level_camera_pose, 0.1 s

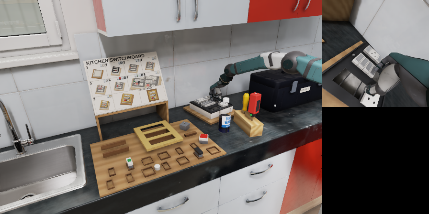R 325 558 1269, 4 100 -7, -50 8 86, 34, tips 15 12 124, 15 78 125, 7 43 74. Base. Camera 652, -2 42 91, 100 6 0
R581640567504600493450508586034t500500500i500500500m500500500 B500500500

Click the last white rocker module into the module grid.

R582641567506599490450512586036i499504501
